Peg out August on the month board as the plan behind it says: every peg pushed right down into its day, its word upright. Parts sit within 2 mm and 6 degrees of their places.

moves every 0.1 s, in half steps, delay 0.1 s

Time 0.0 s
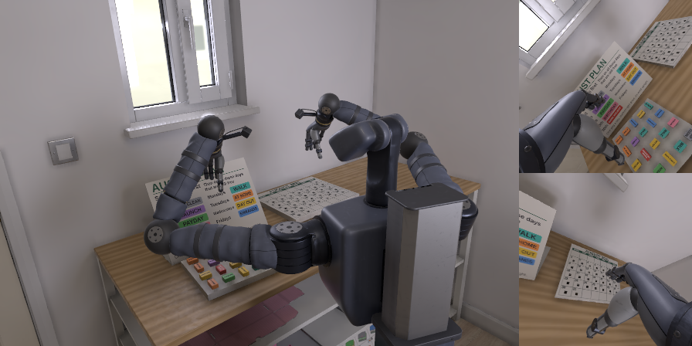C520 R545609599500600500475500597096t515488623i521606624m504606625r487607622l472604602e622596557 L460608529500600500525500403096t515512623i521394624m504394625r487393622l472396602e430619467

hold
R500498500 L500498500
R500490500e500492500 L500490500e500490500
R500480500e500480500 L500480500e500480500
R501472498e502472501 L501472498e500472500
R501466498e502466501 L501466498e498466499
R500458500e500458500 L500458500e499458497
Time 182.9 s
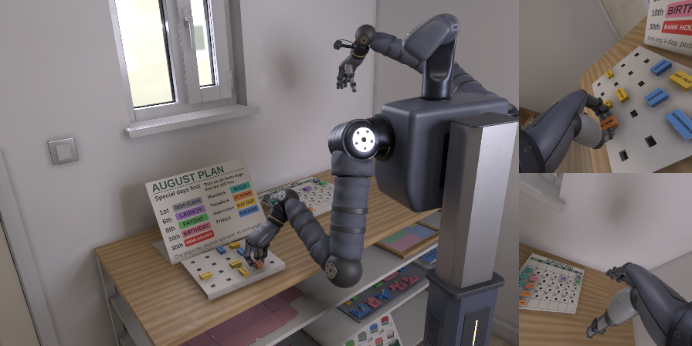C520 R583557638500600500470500595096t515488623i521606624m504606625r487607622l472604602e662543599 L488671517494600496585507552017t515470624i523438625m506437625r490460559l479461554e545647461

L499462530500508500500t501488497m500506498l500499498e488508533
L498468553500516500500t501487496r500499498e492514553
L500476573499522498500t501487496i499506498m500505498l500499499
L506486591500528500500t501489497r499499499l500499499
L514492603500532500500l500499499e487508563
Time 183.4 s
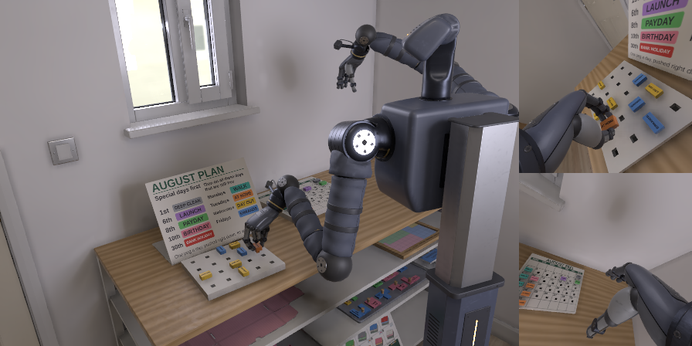C520 R583557638500600500470500595096t515488623i521606624m504606625r487607622l472604602e662543599 L488664530494600497591507540017t515470624i524438625m506437625r490459557l478459552e541649470

L523496604500534500500r500499499
L531498603502534499500t502488497r500499499
L537500602502534499500
L538500599502534499500
L542500598502534499500
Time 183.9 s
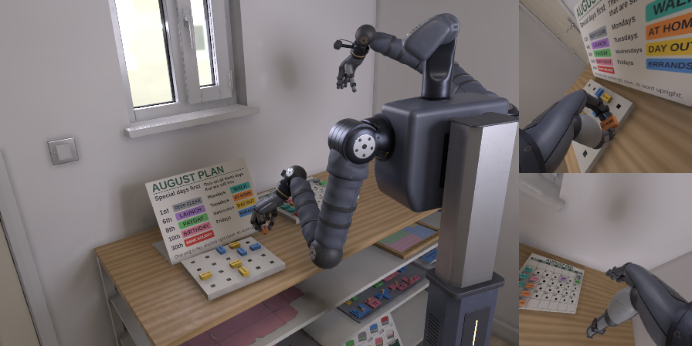C520 R583557638500600500470500595096t515488623i521606624m504606625r487607622l472604602e662543599 L496663561493600499600507506018t515470624i524438625m506438625r490457556l478458551e538650490

L544500597502532499500
L546500597500532500500e495492556
L546500597500534500500
L544500597502534499500
L544500597502534499500e498486558
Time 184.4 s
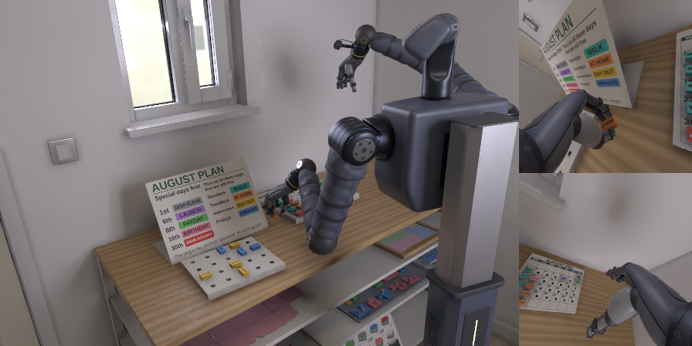C520 R583557638500600500470500595096t515488623i521606624m504606625r487607622l472604602e662543599 L507663585493600501597507479018t515470624i524438625m506438625r490457556l478458551e538649503

L541498600502534499500e472476557
L537498602502534499500e448466559
L530500600502532499500e451460562
L524502601501532497500e472462564
L517500606501534497500e475456567
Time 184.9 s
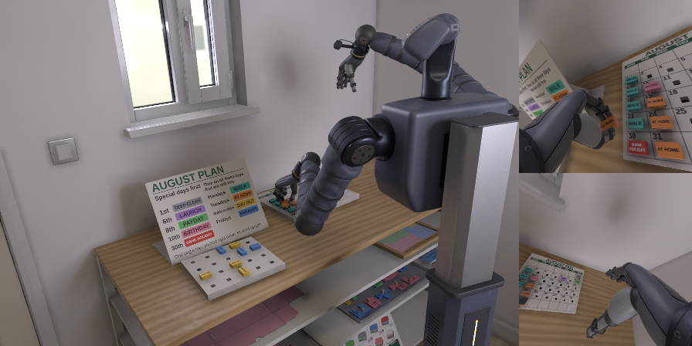C520 R583557638500600500470500595096t515488623i521606624m504606625r487607622l472604602e662543599 L517663613493600503586507450017t515470624i524438625m506438625r490457556l478458551e530641520

L509500606502534499500e482452567
L496502606502534499500e492452566
L491506604501532497500e502450565
L483508592502528499500
L481510578504524499500
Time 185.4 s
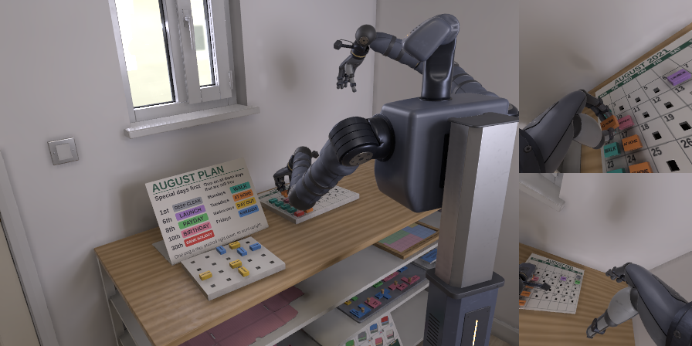C520 R583557638500600500470500595096t515488623i521606624m504606625r487607622l472604602e662543599 L517665643495600504565506424017t515470624i524438625m506438625r490457556l478458551e528625542

L482512556504516499500
L488510533502510499500
L492510515
L497510505
L500506500
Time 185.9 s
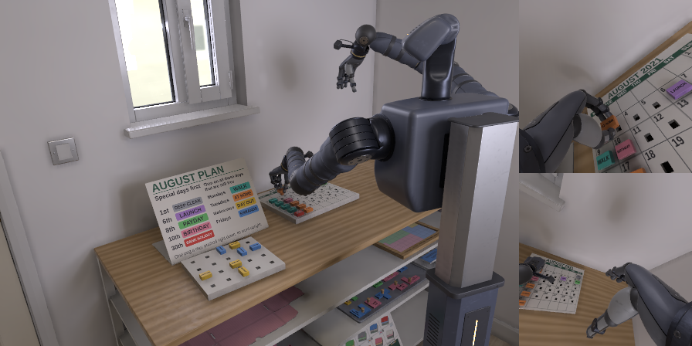C520 R583557638500600500470500595096t515488623i521606624m504606625r487607622l472604602e662543599 L514667652496600505558507419017t515470624i524438625m506438625r490457556l478458551e530619548

hold
hold
hold
L499508498
L499516498500502500500
L501518497
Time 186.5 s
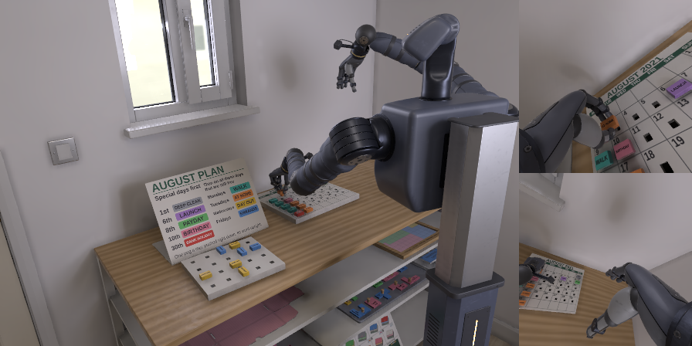C520 R583557638500600500470500595096t515488623i521606624m504606625r487607622l472604602e662543599 L514670652496600506558507419017t515470624i524438625m506438625r490457556l478458551e530620548

L500514500
L500514500t500487496m500504498
L500512500
L500508500
Lt501487496i499507498m499506498
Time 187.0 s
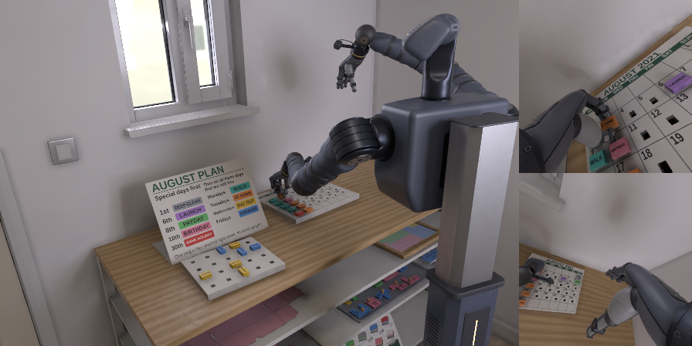C520 R583557638500600500470500595096t515488623i521606624m504606625r487607622l472604602e662543599 L514673652496600506557507418017t515470624i524438625m507437625r490457556l478458551e531620548

Lt502486496m499507498
Lt502485496i499508498
L499500498
L499506498t502486496
L500512500t501487496i499507498m500506498
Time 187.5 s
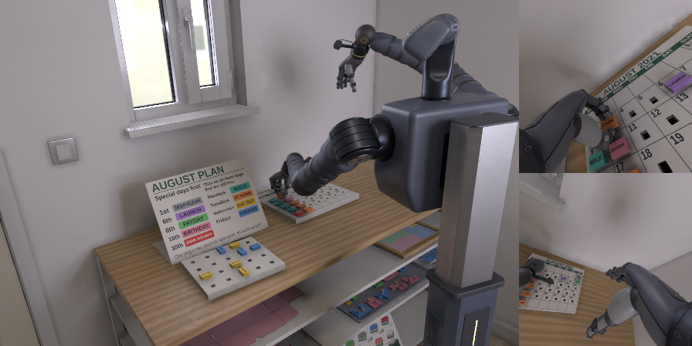C520 R583557638500600500470500595096t515488623i521606624m504606625r487607622l472604602e662543599 L514674652496600506557507418017t515470624i524438626m506437625r490457556l478458551e531620548

L502512499t501489497i499506498m500505498
L502510499t501490497m500504498
hold
L500504500t501493498i499504499m500503499
L500502500t500498500i500501500m500501500
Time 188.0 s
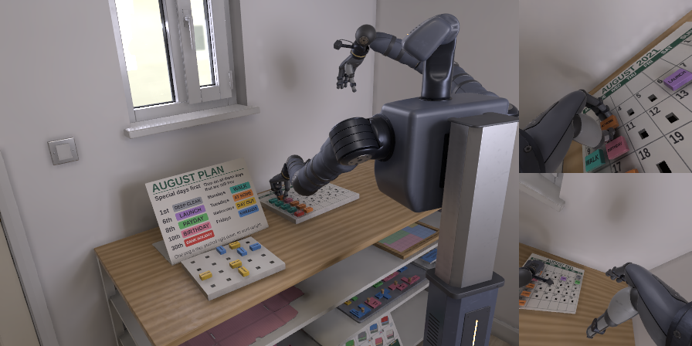C520 R583557638500600500470500595096t515488623i521606624m504606625r487607622l472604602e662543599 L514676652496600506557507418018t515470624i524437625m506437625r490457556l478458551e532620549

L500500500t500501500i500499500m500499500
L500494500t500502500i500498500m500498500
L500484500t500503500i500497500m500497500
L500472500t500504500i500496500m500496500
L501464497i500495500m500496500r500500503l500501504
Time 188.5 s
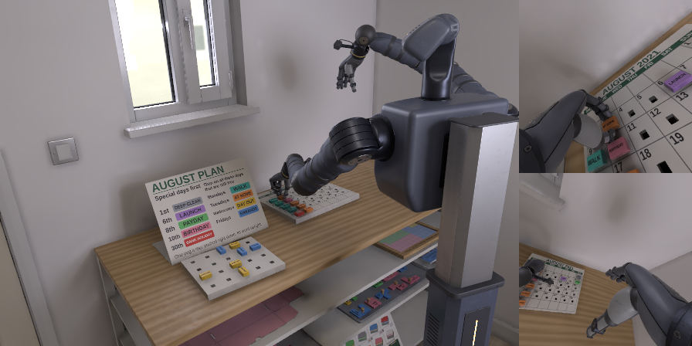C520 R583557638500600500470500595096t515488623i521606624m504606625r487607622l472604602e662543599 L514674652496600506557507418024t515473624i524434626m507434625r490457556l478458551e531620548

L504464486i500497500r500501504l500501503
L508466472r500502507l501502506
L515472449r500501504l500501503
L519478429500502500500r500500503l500500503
L519486408r500500502l500500502e466548421
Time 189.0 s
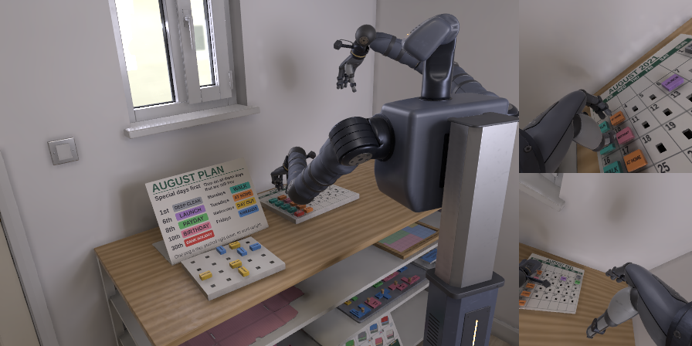C520 R583557638500600500470500595096t515488623i521606624m504606625r487607622l472604602e662543599 L517665644496600506557507418030t515475624i524431626m507430625r490459563l478460557e527625542

L514492395r500500502l501501502e463544411
L506498389r500500502l501500501e463540405
L494502389497502499500l501500501
L480502391r500501501
L468502393499502498500
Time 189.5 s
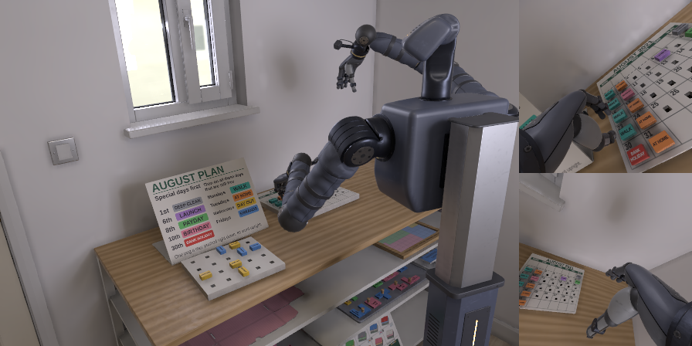C520 R583557638500600500470500595096t515488623i521606624m504606625r487607622l472604602e662543599 L517663612496600506556508418030t515476624i524431626m507430625r490459565l479461559e516637512

L459502398499502498500
L447500401
L438500406498502501500
L431502411e449460399
L427502416500502500500
